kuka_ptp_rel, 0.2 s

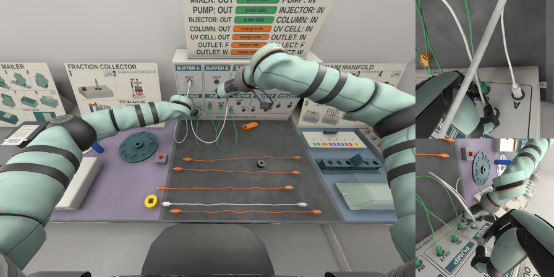R joints 81 54 -57 110 85 -70 -12, 543 -67 1100, 71 -13 -70, 1 98 -19, 4, tips 15 27 91, 15 48 92, 5 38 52. L joints 76 38 -74 84 48 -57 -41, 657 76 964, 94 24 -24, 0 72 70, 1, tips 16 -28 88, 16 -46 89, 6 -37 52. Torso joints 269. Base. Head 0 46. Camera 118 0 1390, 62 0 -78, 0 -100 0

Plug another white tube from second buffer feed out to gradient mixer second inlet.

R: PTP_REL {A1 0.01, A2 0.07, A3 0.02, A4 0.16, A5 -0.02, A6 -0.04, A7 0.12}
R: GRIP(0.4)
L: PTP_REL {A1 0.08, A2 -0.21, A3 -0.03, A4 -0.60, A5 0.05, A6 0.38, A7 -0.38}
L: GRIP(0.0)
L: SET_index({index_x 1.1, index_y 1.1, index_z -1.2})
